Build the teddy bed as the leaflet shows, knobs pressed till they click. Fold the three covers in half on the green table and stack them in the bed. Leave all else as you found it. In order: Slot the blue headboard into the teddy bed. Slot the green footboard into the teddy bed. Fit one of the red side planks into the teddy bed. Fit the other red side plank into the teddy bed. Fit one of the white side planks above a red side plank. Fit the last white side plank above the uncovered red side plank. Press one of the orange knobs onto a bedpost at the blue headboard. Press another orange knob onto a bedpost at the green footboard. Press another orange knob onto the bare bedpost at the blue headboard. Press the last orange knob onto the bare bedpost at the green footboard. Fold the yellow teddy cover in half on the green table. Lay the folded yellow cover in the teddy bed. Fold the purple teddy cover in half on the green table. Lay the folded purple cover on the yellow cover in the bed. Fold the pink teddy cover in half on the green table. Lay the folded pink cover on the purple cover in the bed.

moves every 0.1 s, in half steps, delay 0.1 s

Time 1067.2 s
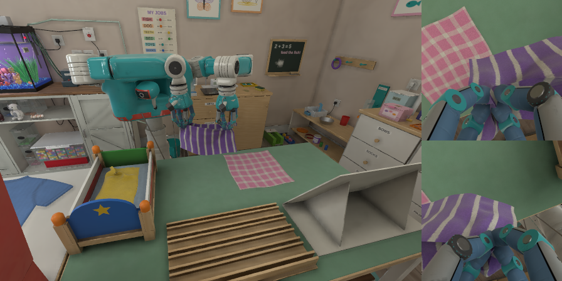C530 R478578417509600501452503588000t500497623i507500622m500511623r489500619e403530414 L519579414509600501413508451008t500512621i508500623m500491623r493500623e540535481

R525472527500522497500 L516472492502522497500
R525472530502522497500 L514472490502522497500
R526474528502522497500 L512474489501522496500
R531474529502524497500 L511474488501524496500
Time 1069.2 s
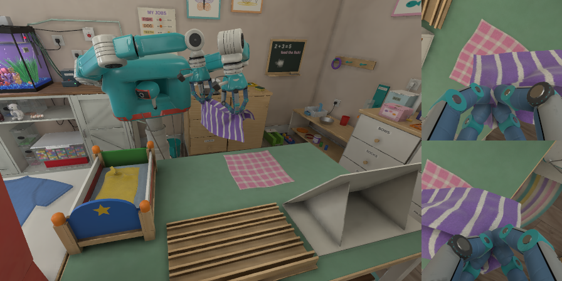C530 R495560437516599497500503600000t500498623i507500622m500511623r489500619e418519430 L525561407516599497401516499008t500512621i508500623m500491623r492500623e534525478

hold
hold
hold
hold
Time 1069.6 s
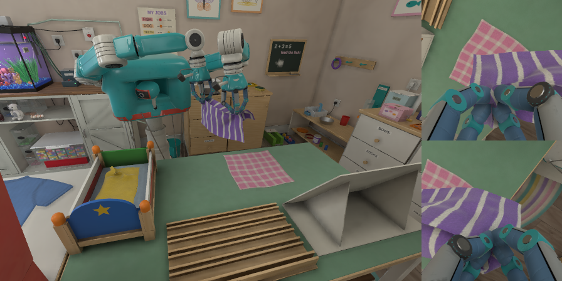C530 R495560436516599497500503600000t500498623i507500622m500511623r489500619e418519430 L525561407516599497401516499008t500512621i508500623m500491623r492500623e534525478

hold
hold
hold
B500500496
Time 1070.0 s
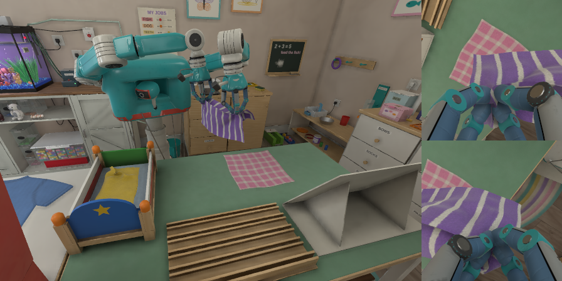C530 R495560436516599497500503600000t500498623i507500622m500511623r489500619e418519430 L525561407516599497401516499008t500512621i508500623m500491623r492500623e534525478

B500500486
B500500470
L502504497 B500500453
R508506489 L505510489 B499501439
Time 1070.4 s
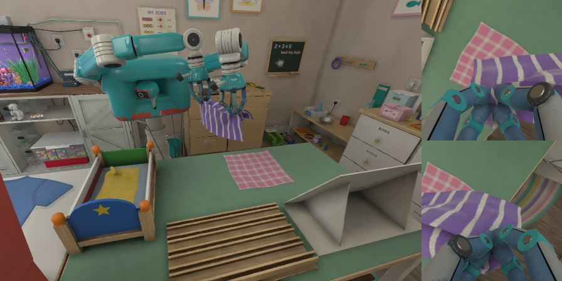C530 R492560435516599496502504600000t500498623i507500622m500511623r489500619e416519430 L521560405516599496401516501008t500512621i508500623m500491623r492500623e533526475

B497503431
L504502498500502500500 B496505422
R506500495 L500502497 B493508416
B490511419
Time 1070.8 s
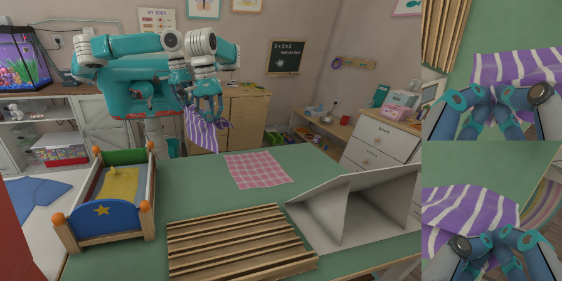C530 R475560420515599493520504598000t500498623i507500622m500511623r489500619e398519430 L498561385515599493403516519008t500512621i508500623m500491623r492500623e520526453

L503500502 B490514424
B496512445
L516494509 B502508459
B504507447
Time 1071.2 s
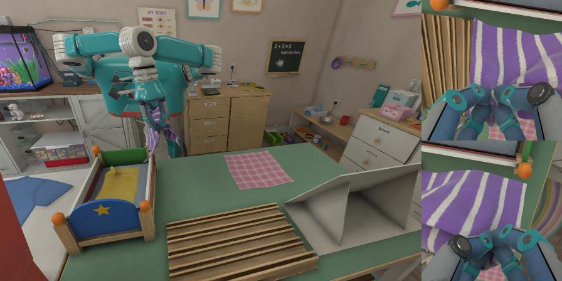C530 R450560414514599490543503590000t500497623i507500622m500511623r489500619e379519441 L464561374514599490411517542008t500512621i508500623m500491623r492500623e503525435

R497504490 B505508445
B504506456
B502504472
R507500500 L507500505 B501502487
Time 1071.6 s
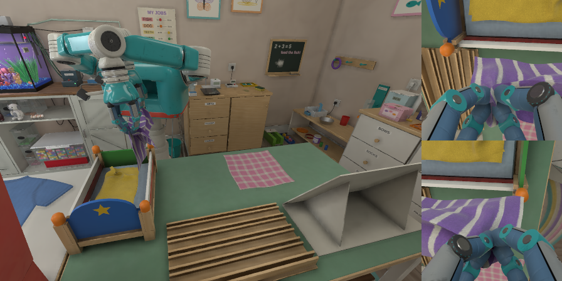C530 R436560409512599489555503584000t500497623i507500622m500511623r489500619e369519447 L445562368512599489417516554008t500512621i508500623m500491623r492500623e492526423

R506500499 L505500503500498500500
hold
L505500503
hold
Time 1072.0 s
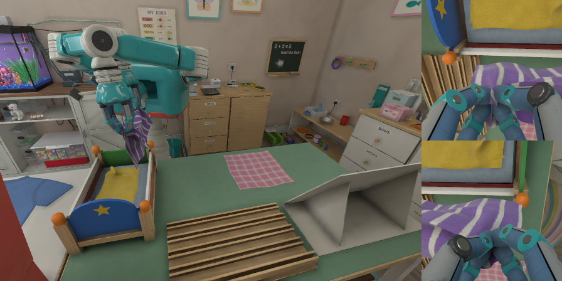C530 R435560408512599488556503583000t500497623i507500622m500511623r489500619e368519448 L442562367512599489418516555008t500512621i508500623m500491623r492500623e491525421

hold
hold
hold
hold
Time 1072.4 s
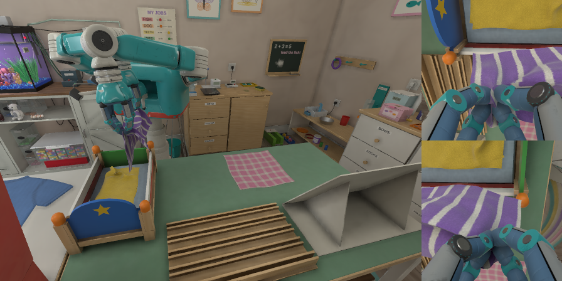C530 R434560408512599488556503583000t500497623i507500622m500511623r489500619e368519448 L442561367512599488418516555008t500512621i508500623m500491623r492500623e491525421

hold
hold
hold
hold
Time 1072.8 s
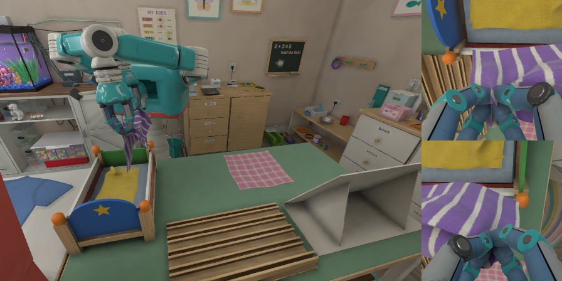C530 R434560408512599488556503583000t500497623i507500622m500511623r489500619e368519448 L442561367512599488418516555008t500512621i508500623m500491623r492500623e491525421

hold
hold
hold
hold
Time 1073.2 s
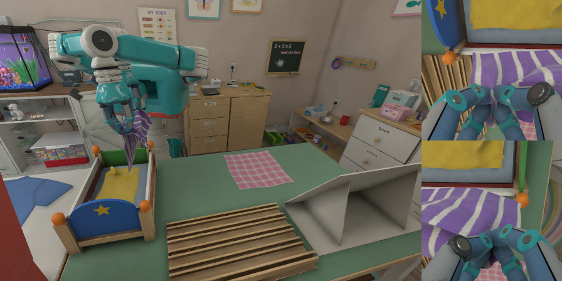C530 R434560408512599488556503583000t500497623i507500622m500511623r489500619e368519448 L442561367512599488418516555008t500512621i508500623m500491623r492500623e491525421

hold
hold
hold
hold
